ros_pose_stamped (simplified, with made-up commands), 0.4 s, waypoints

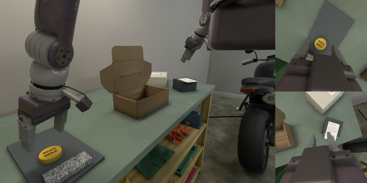R 365 -297 221, 52 -23 -83, -16 -97 17, 40. L 426 439 77, 32 13 -94, 37 -93 -1, 75. Base. Camera 38 517 285, 62 -72 -30, -76 -65 -2
right_pose: {position: {x: 0.3647, y: -0.2968, z: 0.2214}, orientation: {x: 0.954, y: -0.053, z: 0.276, w: 0.104}}
right_gripper: {position: 0.0404}
left_pose: {position: {x: 0.4256, y: 0.4392, z: 0.0770}, orientation: {x: -0.967, y: -0.183, z: -0.173, w: 0.036}}
left_gripper: {position: 0.0751}
base: {forward: 0.0000, left: 0.0000, turn_left: 0.000}

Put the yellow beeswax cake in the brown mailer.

right_pose: {position: {x: 0.3643, y: -0.2971, z: 0.2212}, orientation: {x: 0.954, y: -0.053, z: 0.276, w: 0.104}}
left_pose: {position: {x: 0.4237, y: 0.4378, z: 0.0327}, orientation: {x: -0.967, y: -0.184, z: -0.175, w: 0.034}}
base: {forward: 0.0001, left: 0.0000, turn_left: 0.000}
